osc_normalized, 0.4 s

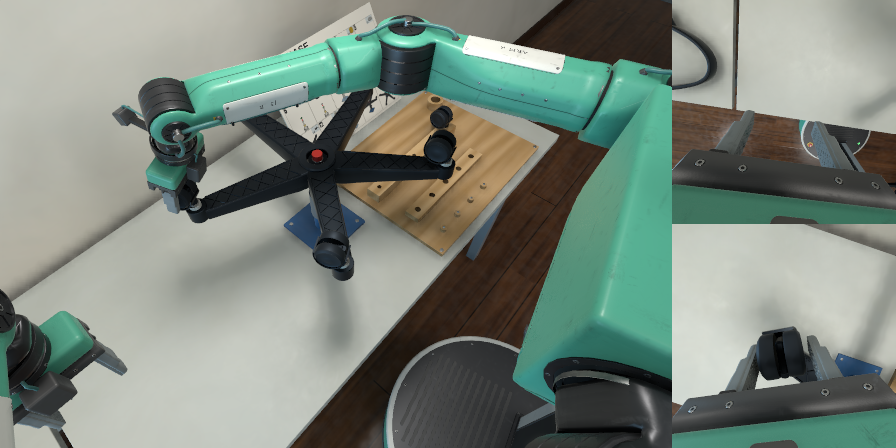R 753 105 274, 27 8 -96, 29 -96 1, 56. L 576 420 338, 0 -1 -100, -21 -98 0, 72. Base. Camera 243 350 843, 32 -47 -82, -85 -52 -3

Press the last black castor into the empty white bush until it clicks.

[-0.011, -0.050, 0.355, -0.002, 0.000, -0.014, -0.12, 0.000, 0.003, -0.001, 0.000, 0.000, 0.000, -0.31, 0.000, 0.000, 0.000]
